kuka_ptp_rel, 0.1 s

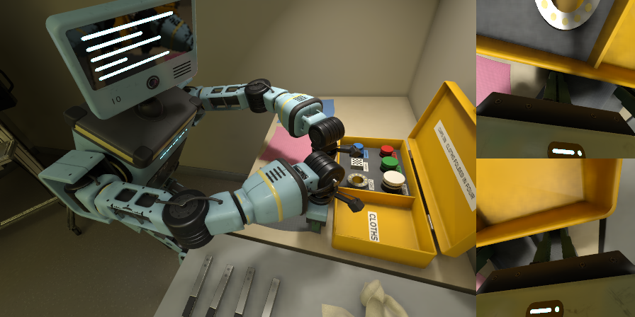R joints 126 9 -89 51 91 -92 43, 663 -84 814, -1 1 -100, -1 -100 -1, 20. L joints 131 6 -100 50 100 -86 45, 663 68 813, 0 0 -100, 2 -100 0, 2. Torso joints 271. Base. Camera 675 -483 1397, -37 68 -63, 92 35 -16

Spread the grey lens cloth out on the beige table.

R: PTP_REL {A1 -0.03, A2 0.34, A3 0.06, A4 0.40, A5 -0.05, A6 0.09, A7 0.06}
R: GRIP(23.0)
L: GRIP(0.0)
